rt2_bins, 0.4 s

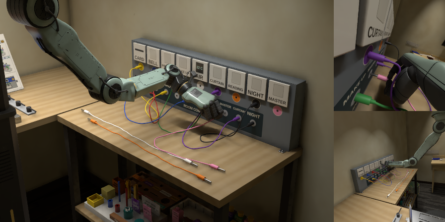R 753 -114 857, 33 -28 -90, -7 -96 28, 0, tips 22 44 129, 26 63 131, 8 54 76, -13 52 67. Camera -502 -1263 1620, 60 70 -39, 76 -66 0

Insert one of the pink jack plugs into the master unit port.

0 130 128 128 128 128 128 254 128 130 128 128 126 127 128 128 128 128 128 128
